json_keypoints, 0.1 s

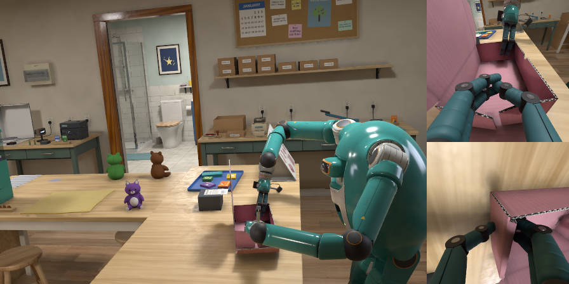R 447 -108 43, 24 30 -92, -10 95 28, 10, tips 0 -11 142, 12 17 145, -12 15 146. L 472 103 73, 3 -95 -32, -99 2 -14, 0, tips 0 -1 142, 12 -2 145, -12 -3 145. Base. Camera 523 1587 732, 6 -98 -21, -100 -4 -8
{"right": {"points": [418.7, -143.8, 154.0, 448.8, -122.7, 38.8, 445.8, -93.9, 47.3], "thumb": [0.0, -11.1, 142.3], "index": [11.5, 17.0, 145.3], "middle": [-11.5, 15.4, 145.7]}, "left": {"points": [468.9, 216.4, 111.3, 462.0, 102.9, 71.8, 481.8, 102.4, 74.7], "thumb": [0.0, -1.3, 142.1], "index": [11.5, -2.4, 144.6], "middle": [-11.5, -2.8, 144.8]}, "base": [0.0, 0.0, 0.000]}

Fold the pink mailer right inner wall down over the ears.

{"right": {"points": [419.7, -162.9, 145.6, 447.5, -117.2, 37.7, 444.7, -99.4, 46.4], "thumb": [0.0, 9.2, 131.2], "index": [11.5, -0.3, 137.8], "middle": [-11.5, -4.7, 136.4]}, "left": {"points": [468.2, 216.8, 103.6, 461.5, 102.9, 65.1, 481.3, 102.5, 67.9], "thumb": [0.0, -22.1, 127.3], "index": [11.5, 14.7, 135.0], "middle": [-11.5, 15.5, 134.6]}, "base": [-0.1, -0.2, 0.000]}
